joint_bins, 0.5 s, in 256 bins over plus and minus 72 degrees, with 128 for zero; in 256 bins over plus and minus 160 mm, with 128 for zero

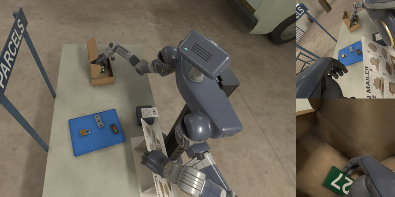R joints 67 49 -20 39 49 -69 -67, 451 -624 18, 0 0 -100, 100 10 0, 57, tips 15 10 125, 24 81 126, 6 82 125, -10 42 56, -22 42 51. L joints 105 82 -44 119 132 -104 -30, 240 302 378, 0 0 -100, -50 86 0, 61, tips 15 -9 124, 21 -85 125, 4 -85 125, -13 -85 122, -27 -87 109. Torso joints 598. Base. Camera 418 474 1117, -22 -55 -80, -97 18 15

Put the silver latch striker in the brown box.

128 128 128 128 128 128 128 168 128 128 128 128 129 128 128 129 128 128 127 132 128 126 133 128 128 128 128 128 128 128 161 128 128 128 128 128 128 128 128 128 128 128 128 128 128 128 128 128 128 128
